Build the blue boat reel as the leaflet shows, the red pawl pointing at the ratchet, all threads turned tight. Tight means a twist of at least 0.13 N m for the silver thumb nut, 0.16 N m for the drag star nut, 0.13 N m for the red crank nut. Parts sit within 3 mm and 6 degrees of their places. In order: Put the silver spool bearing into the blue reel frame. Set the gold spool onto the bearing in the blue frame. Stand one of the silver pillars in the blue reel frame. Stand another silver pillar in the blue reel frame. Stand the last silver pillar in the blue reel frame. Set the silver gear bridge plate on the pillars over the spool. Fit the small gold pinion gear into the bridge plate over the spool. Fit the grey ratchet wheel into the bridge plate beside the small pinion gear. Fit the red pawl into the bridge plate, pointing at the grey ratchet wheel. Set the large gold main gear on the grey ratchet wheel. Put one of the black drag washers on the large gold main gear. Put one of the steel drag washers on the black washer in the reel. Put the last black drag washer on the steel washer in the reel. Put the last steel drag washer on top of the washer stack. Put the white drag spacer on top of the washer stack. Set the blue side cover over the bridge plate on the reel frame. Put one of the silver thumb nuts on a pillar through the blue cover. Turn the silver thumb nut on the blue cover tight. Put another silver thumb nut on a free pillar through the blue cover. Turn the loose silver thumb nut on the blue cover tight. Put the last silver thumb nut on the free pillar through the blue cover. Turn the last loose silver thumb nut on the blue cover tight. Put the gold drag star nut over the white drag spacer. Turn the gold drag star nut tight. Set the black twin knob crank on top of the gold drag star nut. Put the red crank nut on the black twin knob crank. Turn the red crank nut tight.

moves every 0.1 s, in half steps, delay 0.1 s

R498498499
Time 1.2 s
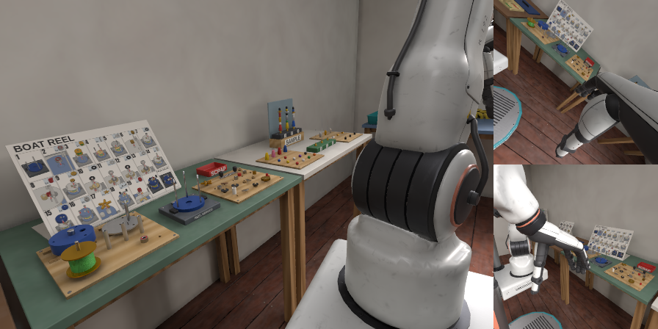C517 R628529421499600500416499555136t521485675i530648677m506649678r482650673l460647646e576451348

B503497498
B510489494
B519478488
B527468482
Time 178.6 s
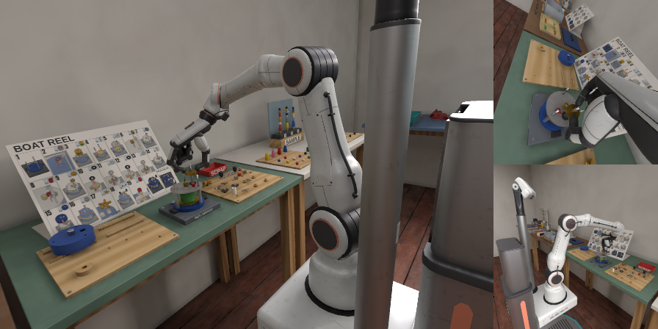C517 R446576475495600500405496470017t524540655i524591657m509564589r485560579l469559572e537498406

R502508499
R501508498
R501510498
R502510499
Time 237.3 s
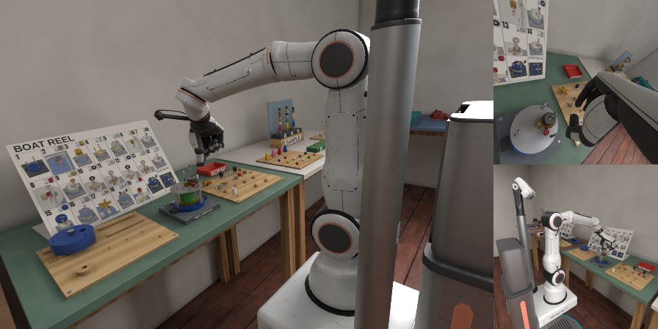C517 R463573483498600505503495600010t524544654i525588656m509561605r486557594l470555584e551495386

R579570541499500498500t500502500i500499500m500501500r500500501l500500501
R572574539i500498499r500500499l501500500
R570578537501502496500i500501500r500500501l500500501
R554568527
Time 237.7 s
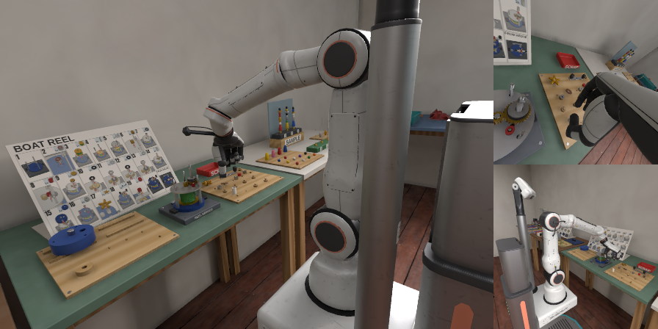C517 R479589491499600504503496600008t525545654i525587656m509562605r486557593l470555584e552495385

R534552517
R519532509502500499500
R507512502i500499500l501500500
hold
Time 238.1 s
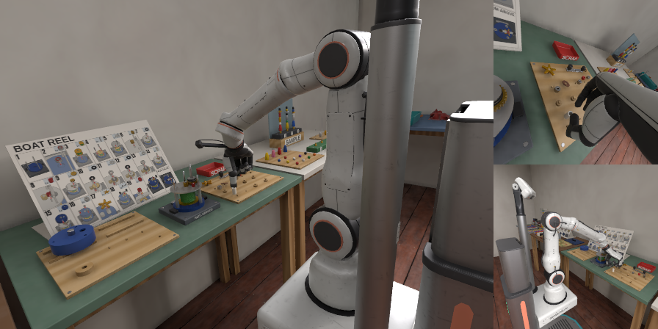C517 R484597494500600504503496600008t525546654i525588656m509562605r486557594l469555585e551495386

hold
hold
hold
hold
R500516500
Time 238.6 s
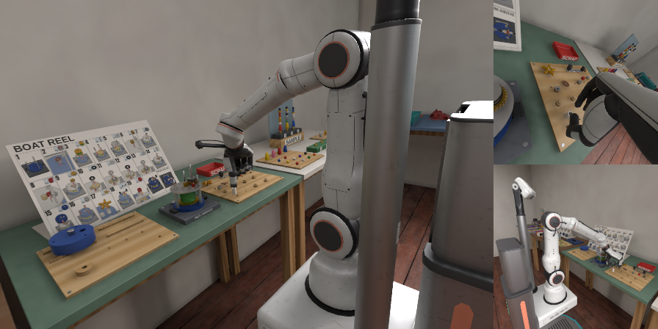C517 R484597494500600505503495600008t525546654i525587656m509562605r486557594l470555585e551495386

R500532500
R500536500
R500528500
R501516498
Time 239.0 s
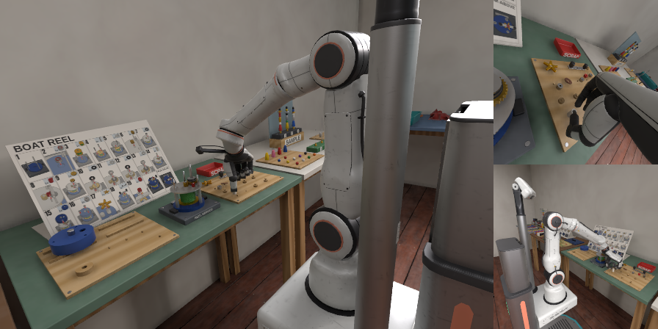C517 R483603494500600504503496600008t525546654i525587656m509562605r486557594l470555585e549495389

hold
R502498499
Rt500502500i500497500
Rt500504500i501495500
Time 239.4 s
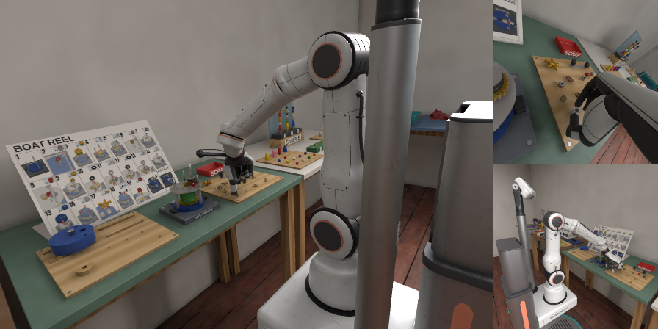C517 R483604494500600505503495600007t525546654i525587657m509562605r486557594l470555585e549495389

Rt500504500
Rt500504500i501495500
Rt500499500i500499500
Rt500500499i500498498m500500499r500500498l500500499
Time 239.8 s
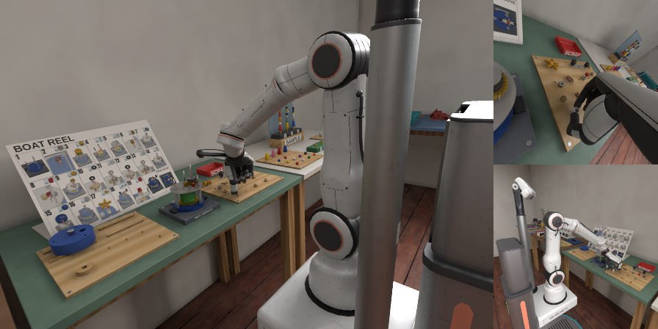C517 R483604494500600505503495600002t525549655i526583657m509562605r486557594l470555585e549495389

Rt500503498i500496497m500499495r500500496l501500496
Rt500505498r500500496
Rm500500495r500500496l501501496
Rt501505499i501495499m500500495r500500496l501501496
